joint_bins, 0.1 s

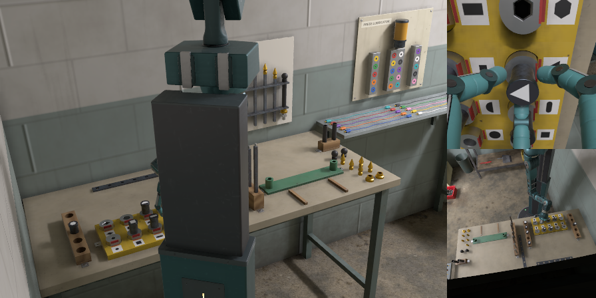R joints -65 -2 117 -32 -88 -133, 271 258 69, 2 -2 -100, -98 -19 -1, 38, tips 0 -28 153, 25 14 152, -22 13 152. Torso joints 731. Base. Camera -1087 -334 990, 87 25 -42, 26 -96 -3

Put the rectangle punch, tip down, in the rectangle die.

128 129 132 128 123 125 92 128 128 128 128 127 128 128 128 128 128 128 128 128
